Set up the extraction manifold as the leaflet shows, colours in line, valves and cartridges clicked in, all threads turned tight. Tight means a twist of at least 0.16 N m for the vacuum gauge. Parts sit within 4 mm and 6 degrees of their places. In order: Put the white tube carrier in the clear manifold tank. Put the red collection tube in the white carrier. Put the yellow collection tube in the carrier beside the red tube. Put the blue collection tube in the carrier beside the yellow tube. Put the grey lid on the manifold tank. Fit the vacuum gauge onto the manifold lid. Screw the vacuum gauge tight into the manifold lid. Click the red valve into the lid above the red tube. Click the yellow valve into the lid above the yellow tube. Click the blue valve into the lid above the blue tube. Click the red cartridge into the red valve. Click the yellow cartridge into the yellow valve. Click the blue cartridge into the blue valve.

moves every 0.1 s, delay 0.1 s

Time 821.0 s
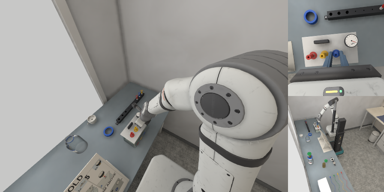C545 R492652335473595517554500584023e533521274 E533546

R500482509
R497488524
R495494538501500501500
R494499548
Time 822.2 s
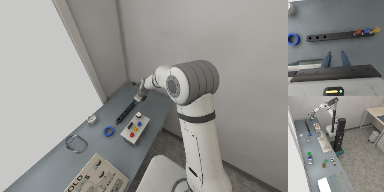C545 R485652385470594519553500585031e527541307 E533546

R494514550501500501500
R494514550
R494514548501500501500
R495515539
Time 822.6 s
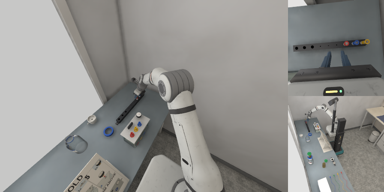C545 R483658407469593519553500585031e525558321 E533546

R496514528502500501500
R498513515
R499512505
R500508501500500500500
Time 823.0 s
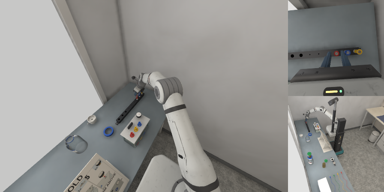C545 R481665417468593520553500585031e524567326 E533546

hold
R500500500
hold
hold
R499508499
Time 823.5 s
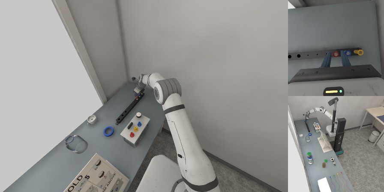C545 R481666417468593520553500585031e524568326 E533546

R499516499
R499519500
R499515500
R499508500
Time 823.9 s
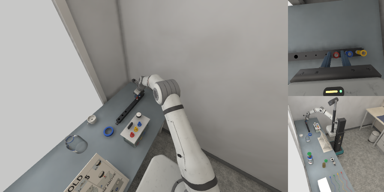C545 R481672417468593520553500585031e523571328 E533546

R500503500
R500500500
R500500499500500500469
hold
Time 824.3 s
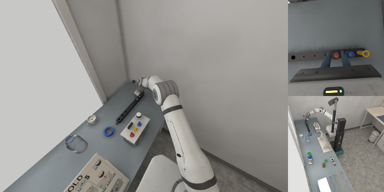C545 R481674417468593520553500585031e523572328 E533546

R500499500
hold
hold
hold
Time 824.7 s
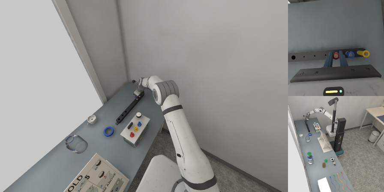C545 R481674417468593520553500585020e523572328 E533546

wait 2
R500492500
R500483499
R500475498
R500472494
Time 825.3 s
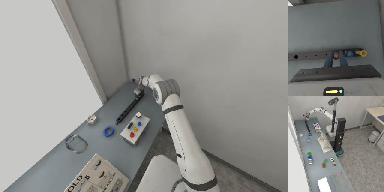C545 R481668417468593520553500585020e523568326 E533546

R500474482
R500477467
R499478457
R498478452
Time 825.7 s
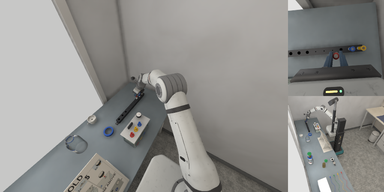C545 R481657405468593520553500585020e524554317 E533546

R499479451
R499479450
R499479450
R499480450
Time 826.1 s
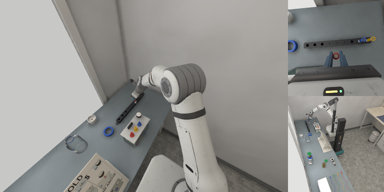C545 R480648384468593520553499585020e526538302 E533546

R499480450
R499480451
R499480450499501500500
R499481450
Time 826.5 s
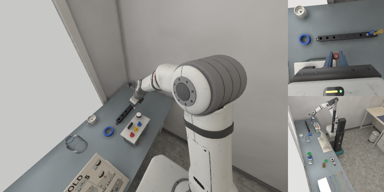C545 R480639362468593520554500584020e529526285 E533546

R499483449
R499486449
R499489448
R499491447
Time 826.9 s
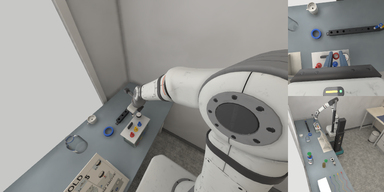C545 R479633341469593520554500584020e534518267 E533546

R499492448
R499494451
R499498461
R499503474
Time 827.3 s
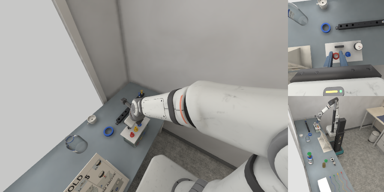C545 R479631321469593521554500584020e541515253 E533546

R500508487
R500511496
R500508499
hold
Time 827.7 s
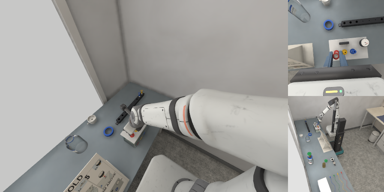C545 R479634317469593520554500584020e540515253 E533546

hold
hold
hold
R499503500
R499506499
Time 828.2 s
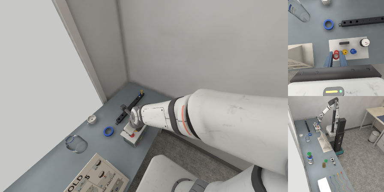C545 R479635317469593520554500584020e540515253 E533546

R499508500
R500508500
R500509500
R501511499500500500500
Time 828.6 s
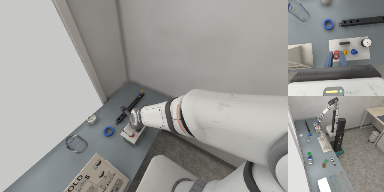C545 R478637317468593521554500584020e538515255 E533546

R500514499
R500515500
R501512499
hold
